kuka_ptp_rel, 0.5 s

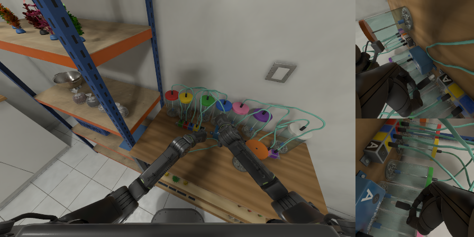R joints 12 32 -27 106 -19 -52 -6, 579 -273 141, 55 -64 -53, 80 58 12, 0, tips 15 31 91, 16 44 93, 5 38 52, -8 36 46, -18 36 42. L joints 15 1 -45 92 11 -34 -79, 519 -123 115, 91 -9 -39, 14 99 10, 0, tips 15 -30 90, 16 -44 92, 5 -38 53, -9 -36 47, -18 -35 43. Torso joints 854. Base. Head 0 49. Camera 131 -2 672, 66 0 -75, 0 -100 0

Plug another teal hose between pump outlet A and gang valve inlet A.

R: PTP_REL {A1 -0.63, A2 -5.75, A3 -0.03, A4 -5.72, A5 -11.35, A6 -0.63, A7 4.09}
R: GRIP(0.3)
L: GRIP(0.1)
